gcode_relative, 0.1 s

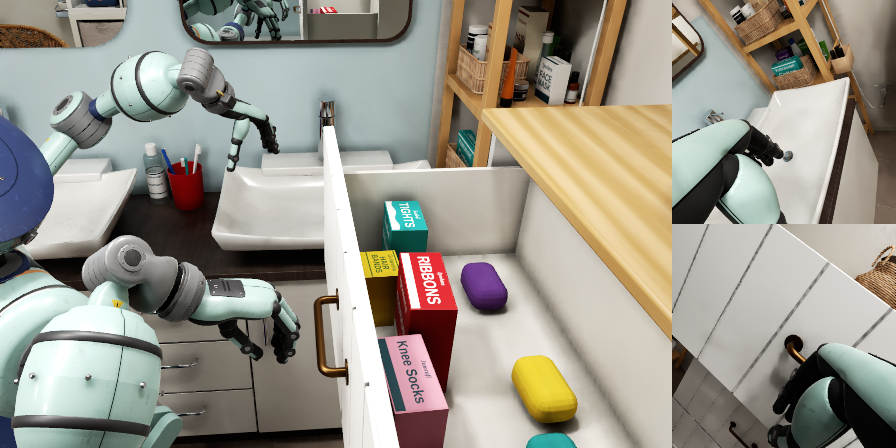R 198 -434 103, 20 -13 -97, 83 -51 24, 12, tips 15 33 124, 21 60 125, 4 61 125, -12 61 122. L 543 -33 133, 0 0 -100, -100 0 0, 96, tips 15 12 123, 21 -106 124, 4 -106 125, -13 -107 122. Camera -145 -843 601, 65 56 -51, 65 -76 0

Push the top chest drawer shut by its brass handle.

T1 G91 G1 X7.5 Y-7.6 Z-0.8 A0.0 B0.0 C0.0 S11.8
